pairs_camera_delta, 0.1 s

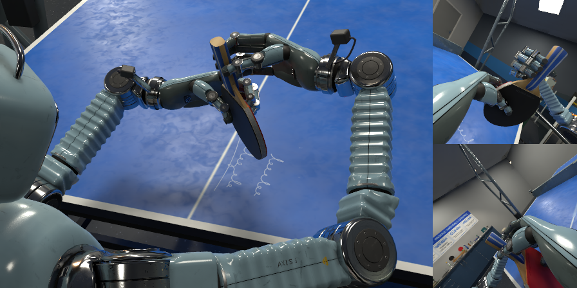R 18 -135 1047, -91 37 -17, -37 -55 75, 21, tips 17 72 128, 24 110 127, 7 109 127, -11 108 122, -28 107 106. L 36 -58 1146, 44 72 -54, -89 43 -15, 21, tips 16 -72 126, 25 -109 127, 6 -111 127, -11 -107 122, -28 -110 106. Camera 1613, -10 -79 -61

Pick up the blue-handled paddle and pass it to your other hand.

R: position x=+0 y=+0 z=+0 rotation rx=+0.0 ry=-0.1 rz=+0.0 grip=-14 thumb thumb_x=+2 thumb_y=+20 thumb_z=-7 index index_x=-2 index_y=-16 index_z=-4 middle middle_x=+0 middle_y=-7 middle_z=-2 ring ring_x=+0 ring_y=-3 ring_z=-1 little little_x=+0 little_y=+0 little_z=+0 | L: position x=+0 y=+0 z=+1 rotation rx=+0.0 ry=+0.1 rz=+0.1 grip=-6 thumb thumb_x=+0 thumb_y=-4 thumb_z=+0 index index_x=+0 index_y=+3 index_z=-1 middle middle_x=+0 middle_y=+2 middle_z=-1 ring ring_x=+0 ring_y=+1 ring_z=+0 little little_x=+0 little_y=+1 little_z=+0
